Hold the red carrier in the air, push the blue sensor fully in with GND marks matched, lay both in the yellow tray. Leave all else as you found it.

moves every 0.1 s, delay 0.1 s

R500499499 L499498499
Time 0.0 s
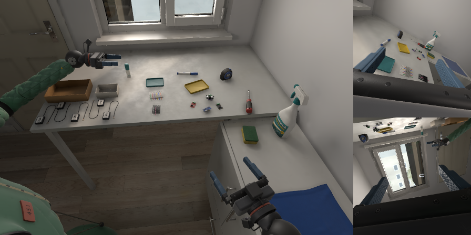C547 R541636323460507592408504460110e508725208 L426635474599507509510475404110e264684430

R500497499 L499497499
R499494499e501495502 L499494499e504498501
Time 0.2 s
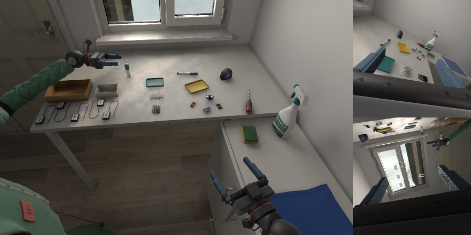C547 R541636323460507592408504460110e508725208 L426635474599507509510475404110e264684430

R499489499e500490502 L500489499e505493501
R500485498e500485502 L499484499e505488501
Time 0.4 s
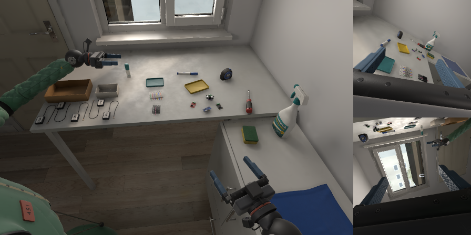C547 R541634323460507592408504460110e509724208 L426634474599507509510475404110e264684430

R500480498e501481502 L499480499e504484501
R499476499e502478502 L499476499e505481502
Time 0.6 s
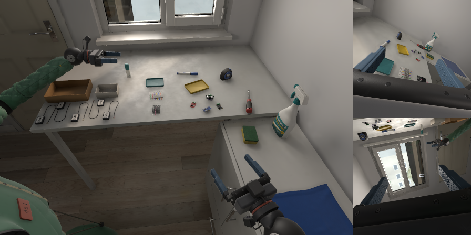C547 R541631323460507592408504460110e509721208 L426631474599507509510475404110e264681430

R499471499e504474502 L500471499e506478503
R500473499e504475502 L500472499e505479503
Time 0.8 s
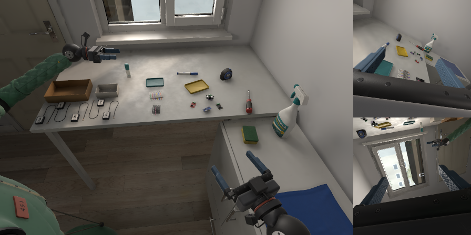C547 R541625323460507592408504460110e509716208 L426625474599507509510475404110e264676430

R500475499e503477502 L499474499e505480502
R500478499e501479502 L499478499e504482501
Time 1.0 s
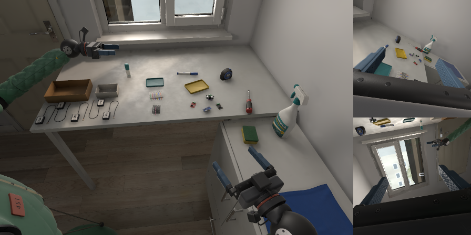C547 R541620323460507592408504460110e510711208 L426620474599507509511475404110e264671431

R499477499e501478503 L499477498e505481501
R499477499e501478502 L499476498e505481501
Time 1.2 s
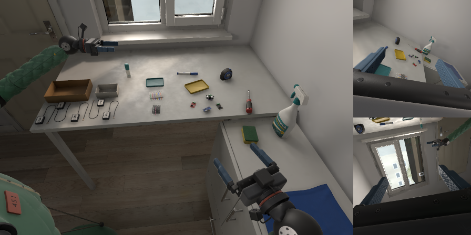C547 R541615323460507592408504460110e510706208 L426615474599507509511475404110e264666431

R499478499e500478502 L499477499e505481501
R500478498e500478502 L500477499e505481501
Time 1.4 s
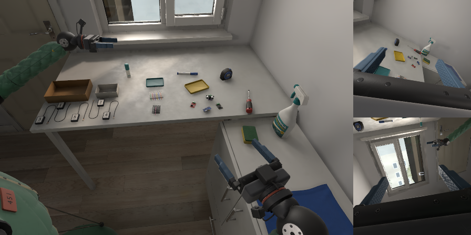C547 R541611323460507592408504460110e510702208 L426611474599507509511475404110e264662431

R500477498e501478503 L500477499e505481502
R500476499e502478502 L499476499e505481502
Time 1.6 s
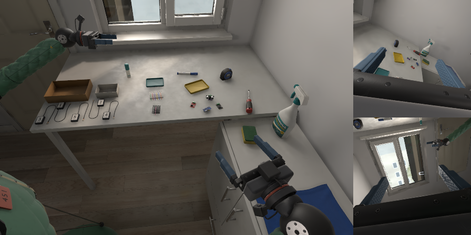C547 R541606323460507592408504460110e509697208 L426606474599507509510475404110e264657431

R499479499e501479502 L499479499e505483501
R499478499e501479502 L499477499e505482501
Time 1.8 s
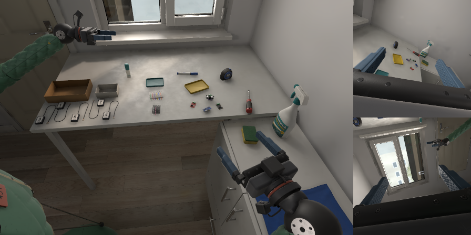C547 R541602323460507592408504460110e510693208 L426602474599507509511475404110e264653431

R499478499e500478503 L500477498e505481501
R500476498e501477503 L499476498e505481502
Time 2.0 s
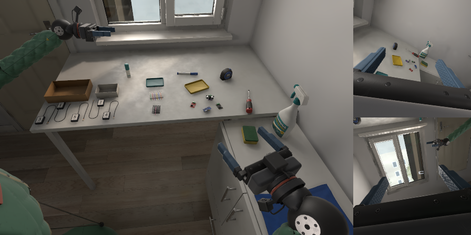C547 R541597323460507592408504460110e509688208 L426597475599507509511475404110e264648431

R500475498e502477502 L499476499e505481502
R500477499e501478502 L499477499e505482502
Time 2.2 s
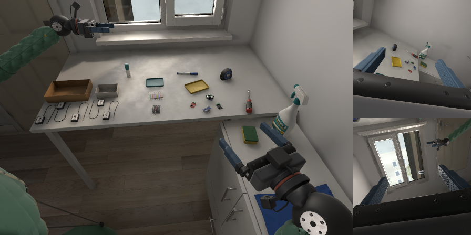C547 R541593323460507592408504460110e509684208 L426593474599507509510475404110e264644431

R499478499e501478502 L500477499e505482502
R499477499e501478503 L499477499e505481502
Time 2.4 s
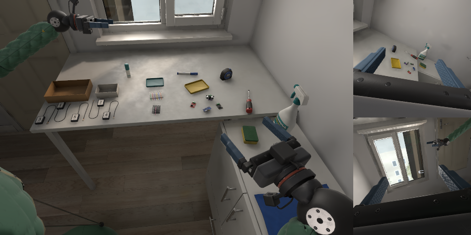C547 R541588323460507592408504460110e510679208 L426588474599507509510475404110e264639431

R499477498e501478503 L499477499e505481502
R500478498e501479503 L499477498e505482501
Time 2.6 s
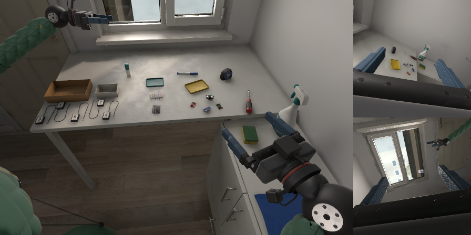C547 R541584323460507592408504460110e510675208 L426584475599507509511475404110e264634431

R500478499e501479502 L499477498e506483502
R500478499e501479502 L499478499e506483501
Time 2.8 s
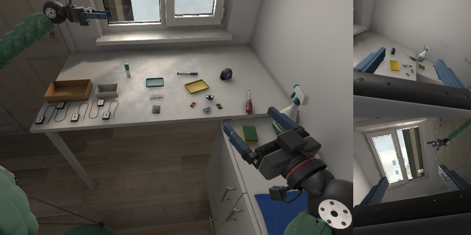C547 R541579323460507592408504460110e509670208 L426579474599507509510475404110e264630431

R499481499e499480502 L500482499e505484500
R499485498e497483502 L500485499e504486500
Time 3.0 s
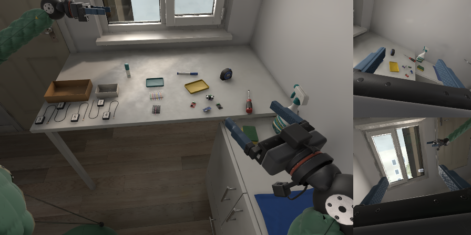C547 R541575323460507592408504460110e509666208 L426575474599507509510475404110e264626430

R499491498e498490502 L499490498e505492500
R500495499 Le505499501
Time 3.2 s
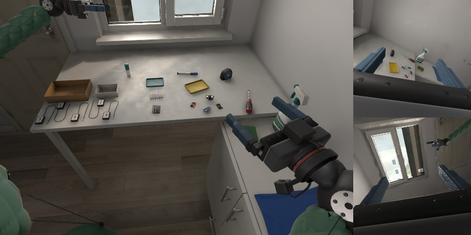C547 R541573323460507592408504460110e508662208 L426572474599507509510475404110e264622430

hold
R500498499
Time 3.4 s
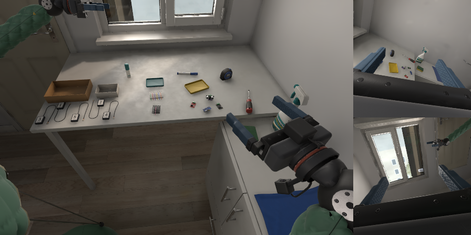C547 R541572323460507592408504460110e508661208 L426572474599507509511475404110e263621430

hold
hold
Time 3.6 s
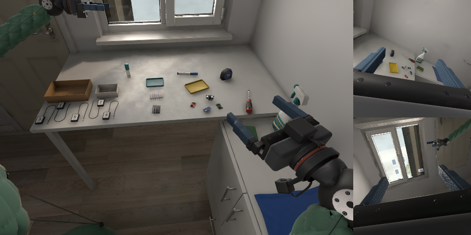C547 R541572323460507592408504460110e508661208 L426572474599507509511475404110e264621430

R497501505501501498500 L507505496501501502500
R496506514503503497500 L517514494502503505500
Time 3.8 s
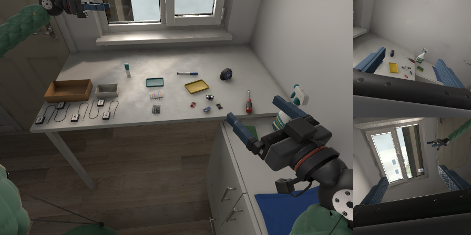C547 R541572323461507592408504460110e508661208 L426572474599507509510475404110e263621430

R494511523504504496500 L528525492503505507500
R493514529505505494500 L535531490504506509500
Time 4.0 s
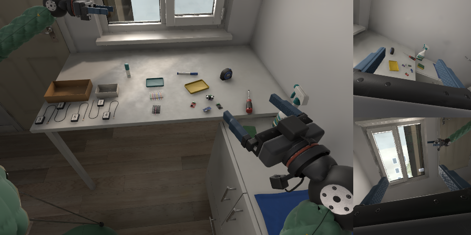C547 R540574327463506593408508463110e507663210 L431576473599511506509477403110e266622431

R492516534506506493500 L539536487504507510500
R491517537507506493500 L540536487505507511500
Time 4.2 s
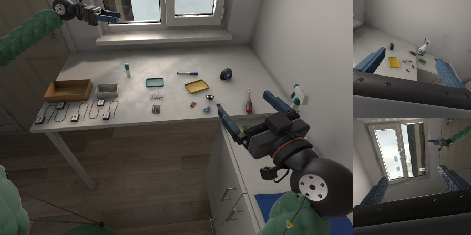C547 R538577334467504594407513466110e505666213 L439584471598518502506480402110e273624433

R490518538507506492500 L539536486505507511500
R489518538507507492500e481521530 L540536487505506511500
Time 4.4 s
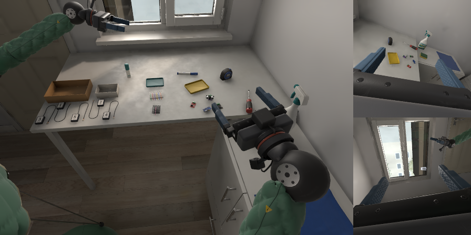C547 R537581343471501596406520471110e502670217 L447592469597526498502484401110e280627436

R490517536506507492500e480520530 L539536487504506511500
R490518537506507492500 L540537487504507511500
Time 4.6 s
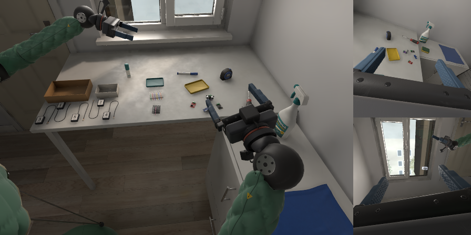C547 R535586351475498597406526477110e498674223 L456600466594533494499487401110e288628438

R491517537507506493500 L539536488505507511500
R490518537507506493500 L539536487505507511500
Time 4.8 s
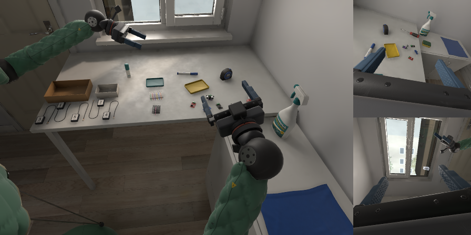C547 R533589359480495598407533482110e493678228 L464608464591540490494490401110e297630440

R490517537506507493500 L538535487505506511500
R490518537506507492500 L539537487505506511500
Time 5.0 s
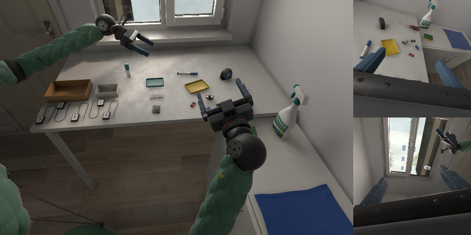C547 R531593367484491598408538488110e488682234 L472616462587548488490492401110e306631441

R490518537507507492500e474515533 L539537488504507511500
R491517536507507492460e473514533 L539536489504507511460
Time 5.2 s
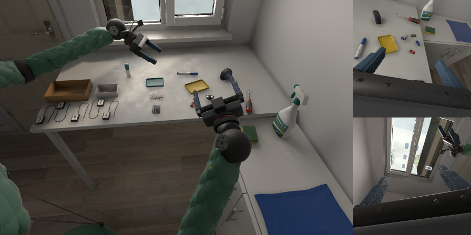C547 R529597375488487598410544494110e484685239 L481624460582555485486495401110e315632442

R490518538507507493460e473512533 L540536488505507511460
R490517537507506493460e475509530 L539536488505506511460
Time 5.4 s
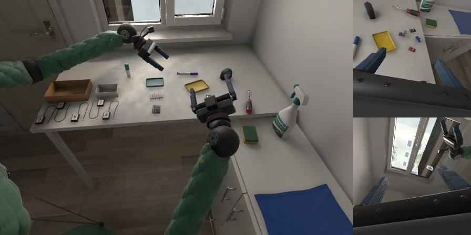C547 R527601383492483598413549501110e477688245 L489632458577562483481496402096e325633442

R491517535506506493460e476508529 L537535488505506511461
R490517536506507492460 L537536488505506511500
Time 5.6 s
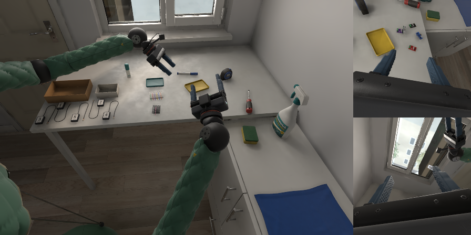C547 R525605391495478597416553507075e472690251 L497640456571568481477498403058e335633442

R490517536506507492471 L536537489505506510500
R490518537507507492500 L536539489505506510500
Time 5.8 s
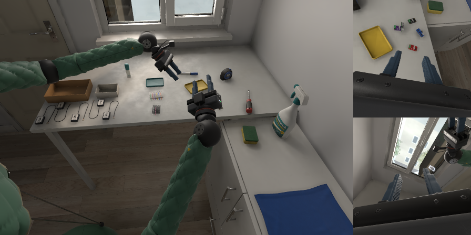C547 R523609399498474597419557514038e467692256 L505648453565574480472499404046e345632442

R491517535507506493500 L534540490504505509500
R491516534506506493500 L530541490503504508500
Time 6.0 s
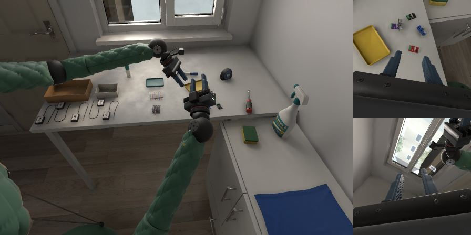C547 R521613407501469595424561521038e462693261 L513657451558579480468500405046e355632440

R492513529505506494500e483501528 L522540492502503505500
R492510524504504495500e484500526 L515536494502502502500
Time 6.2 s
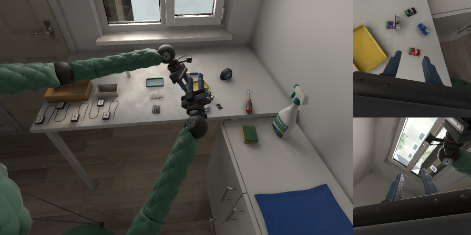C547 R519617414504465594427564526038e459693266 L519666450554582479465499406046e364632438

R493506517503503496500 L508530496
R496503511502502498500 L504518497
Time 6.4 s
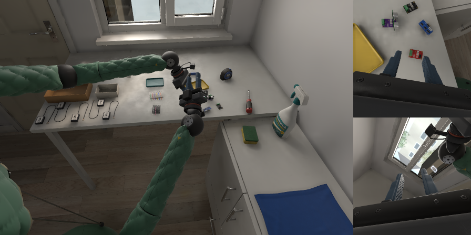C547 R518619419505463593430565530038e454694271 L522674449552583479464500407046e368634435

R498502505501501499500 L501508498
hold
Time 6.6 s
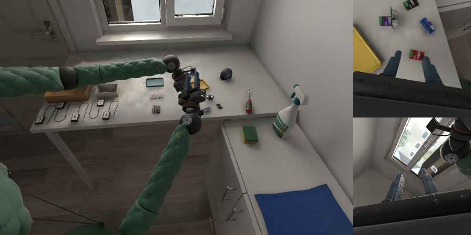C547 R517620422506461592432566532038e452694273 L522677449552583480464500407046e369635434

L500499499
hold
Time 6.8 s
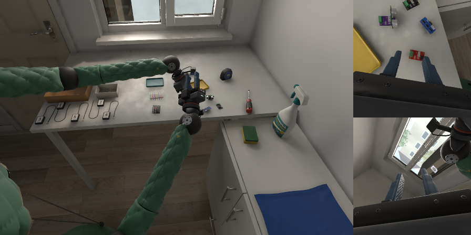C547 R517620422506461592432566532038e452694274 L522677448553583480464500407046e369636434

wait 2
R499497498 L499497498
R499496497 L499496498
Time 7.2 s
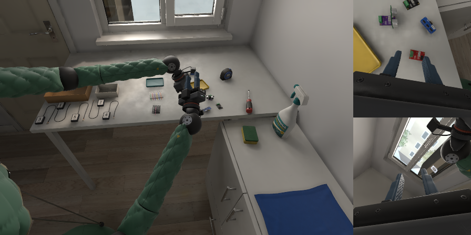C547 R517620422506461592432566532038e452694274 L522678449553583480464500407046e369636434

hold
hold
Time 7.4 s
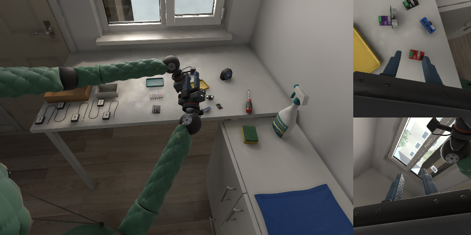C547 R517620421506461592432566532038e452694274 L522677448553583480464500407046e369636434

hold
L503505498500499501477
L507512497500498501500
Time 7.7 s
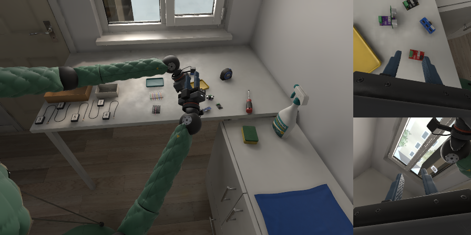C547 R517620421506461592432566532038e452694273 L522677448553583480464500407046e369636434

L508515495
L507511495500499500500
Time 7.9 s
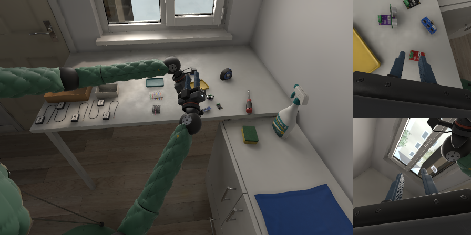C547 R517620421506461592432566532038e452694273 L524680448552583480465500406023e371636433

L505508497
L504505498
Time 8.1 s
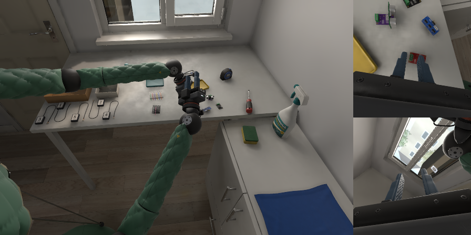C547 R517620421506461592432566532038e452694273 L525683447552583481466500406023e372637432

hold
hold
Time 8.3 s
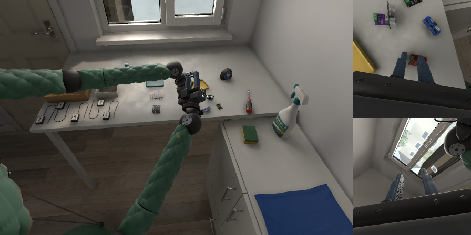C547 R517620421506461592432566532038e452694273 L526684447552583481466500406023e373638431

hold
L500498498500500500477
hold
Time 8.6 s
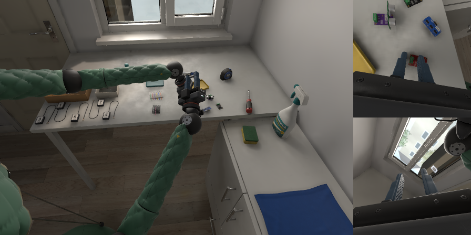C547 R517620421506461592432566532038e452694273 L526685447552583481466500406023e373638431

hold
hold
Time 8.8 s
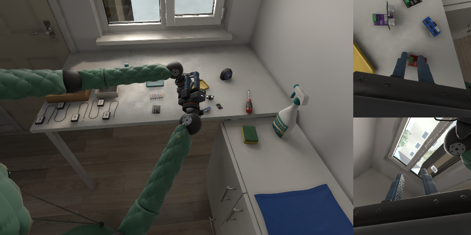C547 R517620421506461592432566532038e452694273 L526685447552583481466500406014e373638431

hold
hold
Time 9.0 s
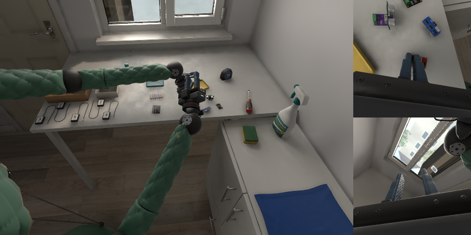C547 R517620421506461592432566532038e452694273 L526685447552583481466500406006e373638431

L499493499
L499482499
L499468498497501498500
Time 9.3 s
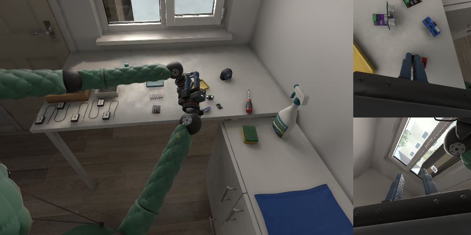C547 R517620421506461592432566532038e452694273 L526684447552583481466500406006e373637431

L499457495492503495500e504496501
L498451494488504493500e503498500
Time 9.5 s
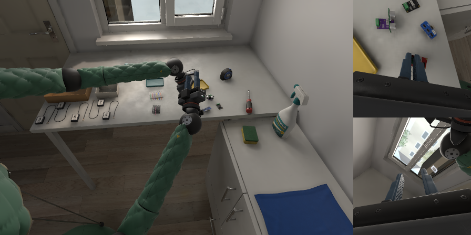C547 R517620421506461592432566532038e452694273 L526678447553582479465499406006e373636432

L498451492487505492500e504499499
L498452492486506491500e504501497
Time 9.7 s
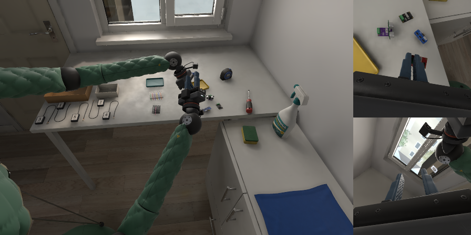C547 R517620421506461592432566532038e452694273 L526668446556578471463493408006e372636433

L497454492485506490500
L497454492484506490500
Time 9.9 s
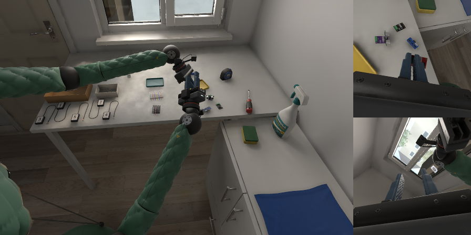C547 R517620421506461592432566532038e452694273 L526659444559571462458487410006e371636433

L497455492484506490500
L497456492484506490500
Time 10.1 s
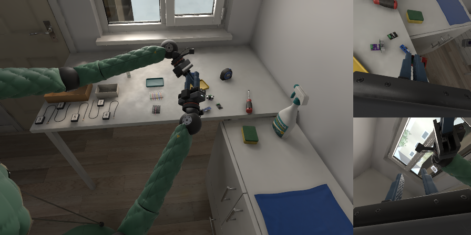C547 R517620421506461592432566532038e452694273 L525649443562562452454480414006e371636433

L497457492485505490500
L497456491485505490500
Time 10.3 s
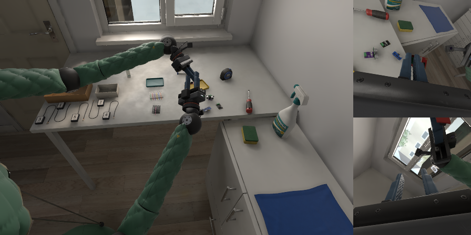C547 R517620421506461592432566532038e452694273 L524641441564551443448474418006e371637432

L497456490485506491500
L496459490486506491500
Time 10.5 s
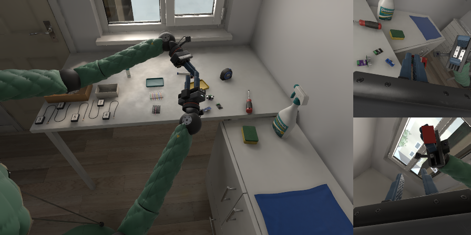C547 R517620421506461592432566532038e452694273 L524632440565540436444469423006e372638431

L496465489488505492500
L497475488490503494500
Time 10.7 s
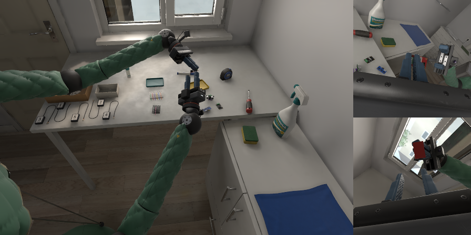C547 R517620421506461592432566532038e452694273 L523623438565529429438465429006e374639430

L498488486494502497500
L499496488
